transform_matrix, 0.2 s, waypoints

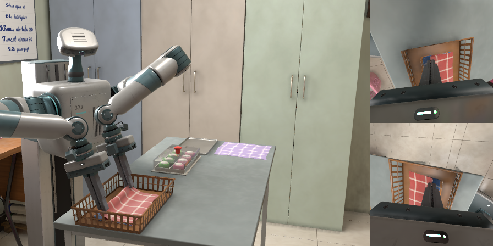R 502 -300 40, 31 13 -94, -89 -32 -33, 2. L 432 -105 42, 32 10 -94, 88 32 33, 2. Base. Camera 1389 -1148 569, -56 80 -21, 82 57 2
right matrix: 0.346 -0.886 0.307 0.502 -0.938 -0.321 0.132 -0.300 -0.019 -0.334 -0.942 0.040; gripper: 0.002
left matrix: -0.337 0.885 0.321 0.432 0.941 0.324 0.095 -0.105 -0.020 0.335 -0.942 0.042; gripper: 0.002
base: 0.000 0.000 0.000

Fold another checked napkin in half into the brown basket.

right matrix: 0.346 -0.886 0.307 0.499 -0.938 -0.321 0.133 -0.301 -0.019 -0.334 -0.942 0.036; gripper: 0.004
left matrix: -0.336 0.884 0.324 0.429 0.942 0.322 0.098 -0.106 -0.018 0.339 -0.941 0.038; gripper: 0.003
base: 0.000 0.000 -0.001
